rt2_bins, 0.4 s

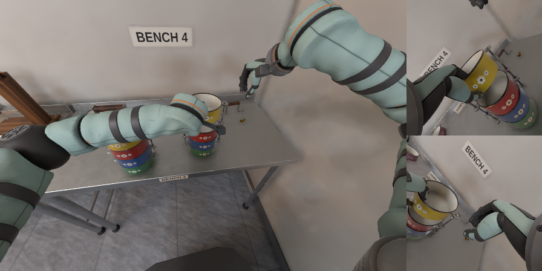R 510 -232 330, 18 2 -98, 98 9 18, 18, tips 13 24 105, 18 55 105, 4 54 105. L 523 -93 224, 32 -11 -94, -90 26 -34, 1, tips 13 -31 105, 18 -43 105, 3 -46 105. Base. Camera 159 -20 525, 68 -17 -71, -21 -98 3

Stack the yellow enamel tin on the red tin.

0 128 128 128 128 128 128 198 128 128 128 128 128 128 128 128 128 129 128 121 128 125 129 255 128 128 128 128 128 128 128 128 128 128 128 128
